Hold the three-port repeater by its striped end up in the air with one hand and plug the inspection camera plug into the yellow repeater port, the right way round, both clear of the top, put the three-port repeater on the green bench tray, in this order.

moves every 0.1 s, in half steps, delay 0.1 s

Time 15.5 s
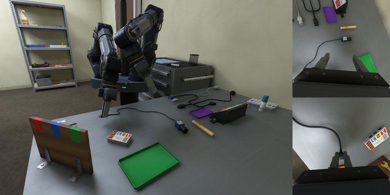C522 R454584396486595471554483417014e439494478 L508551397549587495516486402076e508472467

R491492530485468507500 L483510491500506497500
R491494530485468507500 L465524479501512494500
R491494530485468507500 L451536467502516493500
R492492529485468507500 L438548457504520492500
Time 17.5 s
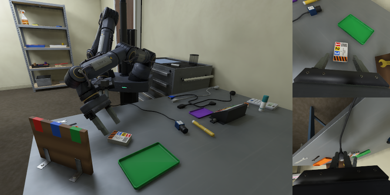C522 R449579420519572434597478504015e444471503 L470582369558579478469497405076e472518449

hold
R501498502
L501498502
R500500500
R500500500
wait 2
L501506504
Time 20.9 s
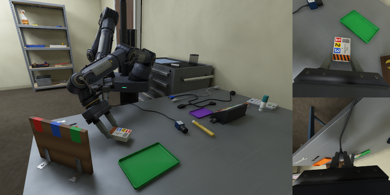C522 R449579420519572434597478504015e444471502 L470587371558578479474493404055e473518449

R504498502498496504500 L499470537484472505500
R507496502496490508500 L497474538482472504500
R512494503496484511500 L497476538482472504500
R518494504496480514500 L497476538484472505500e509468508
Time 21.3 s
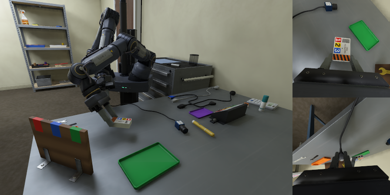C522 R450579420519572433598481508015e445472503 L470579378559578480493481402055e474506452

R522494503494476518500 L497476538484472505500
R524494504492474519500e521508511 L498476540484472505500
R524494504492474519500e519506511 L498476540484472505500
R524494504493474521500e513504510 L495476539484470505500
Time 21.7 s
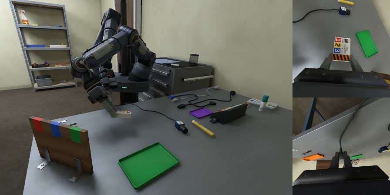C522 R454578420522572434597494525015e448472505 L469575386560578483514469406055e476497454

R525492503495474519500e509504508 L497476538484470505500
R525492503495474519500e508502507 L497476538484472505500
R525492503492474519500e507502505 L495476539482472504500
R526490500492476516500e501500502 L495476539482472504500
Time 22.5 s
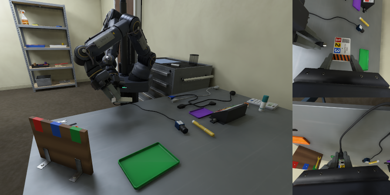C522 R465575419526572436580521556015e450473508 L468565401559580488553450431055e478483463

R503496500e496500495 L498492514496490501500
hold
L500496503
hold
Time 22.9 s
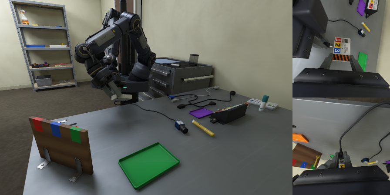C522 R466574418526573436579522557015e449472507 L468564404559580489558448437055e478481464

hold
R501498502504500499500
R502494499507500502500
R499490496
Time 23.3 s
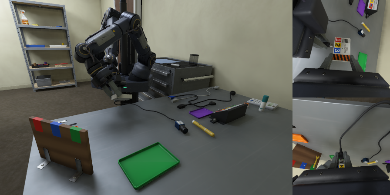C522 R467574418526574438579521557015e447471506 L468564404559580489558449437055e478481464

R502492499503498500500
R504494499
R503494498
hold
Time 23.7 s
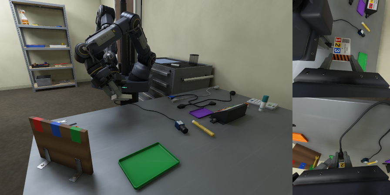C522 R467572417526575439579520558015e439468502 L468564404559580489558448437055e478481464

hold
hold
R503496498499502498500
R506494495
R509492493498500497500
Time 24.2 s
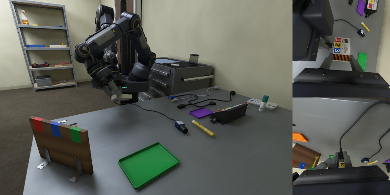C522 R467572417526575439579520558015e438468501 L468563404559580489558448437055e478481464

R511490489496500495500
R514486486496502495500
R516484485493502495500
R514484486
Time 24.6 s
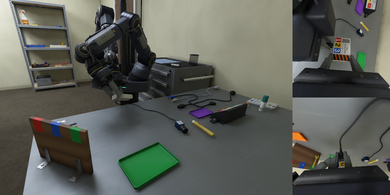C522 R469572416526575439580519557014e437468501 L468563403560579488557447437055e478481464

R514484486
R510488490496500495500
hold
R509488493
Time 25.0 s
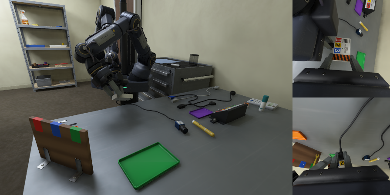C522 R470571414526574438581519556014e439469501 L469563403560579487556446437055e478481464

hold
hold
R506490495496498498500
R505492496497498500500
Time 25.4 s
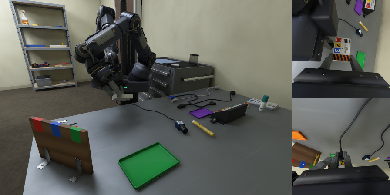C522 R470571415526574438581519556014e439469501 L469563403560579487556446437055e478481464

R500494500498498501500
R497496502498496501500
R495498507500496503500
R493500508
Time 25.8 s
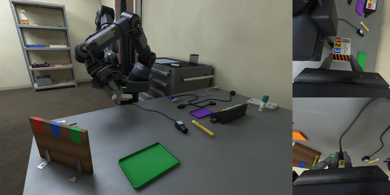C522 R469571415526574438580520557014e438469501 L468563404560579488558448437055e478481464

R493502508501498502500
R495502507
R497500505501500502500
R497500505
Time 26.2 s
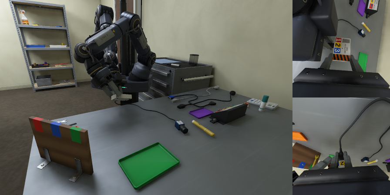C522 R468572416526575439579520558014e437468501 L467564405559580490559449437055e478481464

hold
hold
R500498503
R500498500500500500513
R500498500
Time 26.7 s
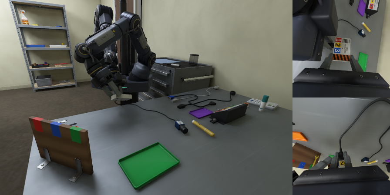C522 R468572416526575439579520558014e436468500 L467564405559580490559449437055e478481464

hold
R500498503
hold
hold
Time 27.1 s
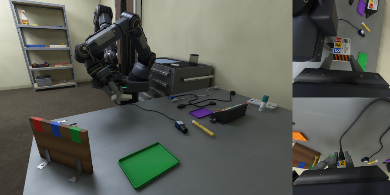C522 R468572416526575439579520558028e435468500 L468564404559580489558449437055e478481464

R498496504
R494486512
R489474524
R478460540 L500498503
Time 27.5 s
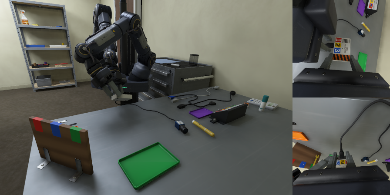C522 R467570417526575439579520558027e434467501 L468564404559580489558449437055e478481464

R465452553 L502500499500502500500
R458458553 L507502492502508499500
R459468548 L512504483505514496500
R470480534 L516506472508522494500
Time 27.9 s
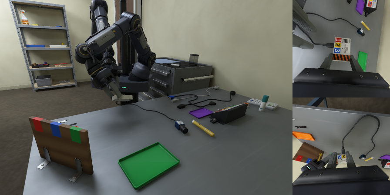C522 R460561428526575439579520558027e426458510 L469564403559580488555449434055e478481464

R482490519 L521508463509528493500
R492496509 L526510459509532493500
L526512459511534491500
L526512459511534491500
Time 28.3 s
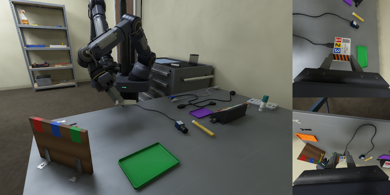C522 R457559431526575439579520558027e422455515 L473567394560578481537452421055e480484461

L526512456511534491500
L526510456509534493500
L525510457509534493500
L525512457511534491500
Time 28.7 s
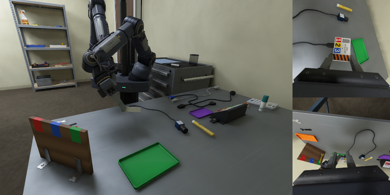C522 R457559431526575439579520558027e422455515 L479570385559576472513457410055e483487458

L525512457510534490500
L525512457510534490500
L523510459511534491500
L525510457511534491500
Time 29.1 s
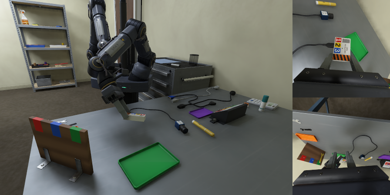C522 R457559431526575439579520558027e422455515 L484573375556575464486465407055e486490455

L525512457509534493500
L525512457509534493500
L522512460511534491500
L523512459511534491500
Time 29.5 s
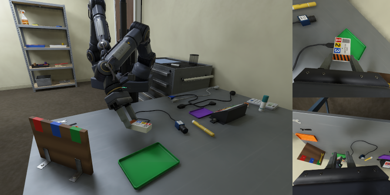C522 R457559431526575440579520558027e422455515 L490576365550575456461474411055e491494453

L523512459511534491500
L523510459509534493500
L523512459509534493500
L522512460511534491500
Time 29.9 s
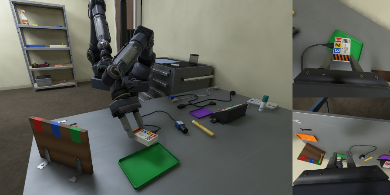C522 R457559431526575440579520558027e422455515 L495579356543576451439484423055e496498450

L522512460511532491500
L520510464509530493500
L518508471508526494500
L511504481503518495500
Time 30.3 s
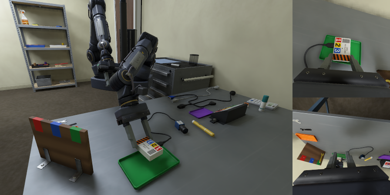C522 R457559431526575440579520558027e422455515 L500582347535578448422494438055e502506447

L506502488502512496500
hold
L501498502
hold
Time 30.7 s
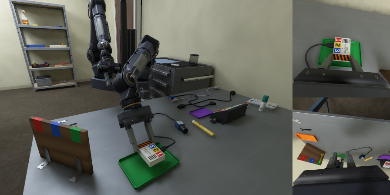C522 R457559431526575440579520558027e422455515 L501583344533578447417497444055e503509446

hold
L498500501
L498506501
L498516504
L500522503
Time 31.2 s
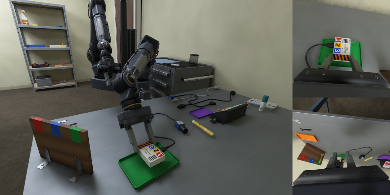C522 R457559431526575440579520558027e422455515 L501584344533578447417497444055e503510445

L500524503500498500500
L500522503
L500518503
L500510500500500500514
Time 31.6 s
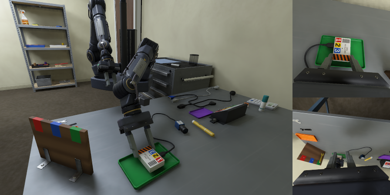C522 R457559431526575440579520558027e422455515 L501589344534578448418497443055e502513445

hold
hold
hold
hold
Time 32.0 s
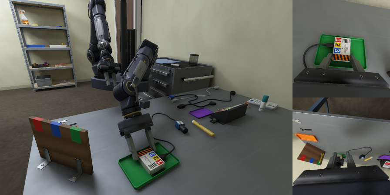C522 R457559431526575439579520558027e422455515 L501591344534578448418497443068e502514444

hold
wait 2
L500486503
L499472506
L499452511
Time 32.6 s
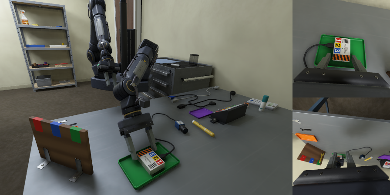C522 R457559431526575440579520558027e422455515 L501589344534578448418497443069e502514444

L501438520
L500434533e521440519
L498440542
L499448544
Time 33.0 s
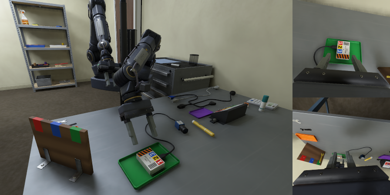C522 R457559431526575440579520558027e422455515 L501577349534578447418497443069e505503448

L500456538
L502468529
L501480520
L499490511
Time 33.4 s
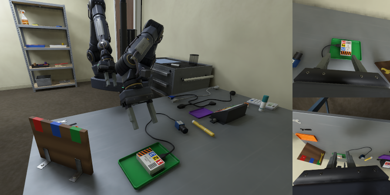C522 R457559431526575439579520558027e422455515 L501569356533578447418497443069e508491453

hold
L498498501
hold
hold
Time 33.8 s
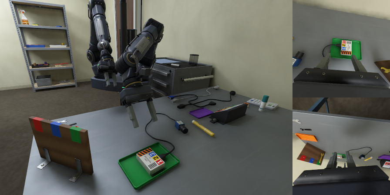C522 R457559431526575440579520558027e422455515 L501568357534578448418497443069e508490454

hold
hold
hold
hold
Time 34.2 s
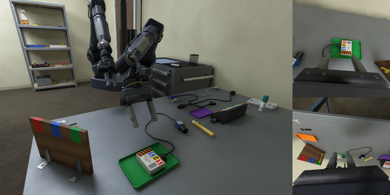C522 R457559431526575440579520558027e422455515 L501569357534578448418497443069e508490454

done
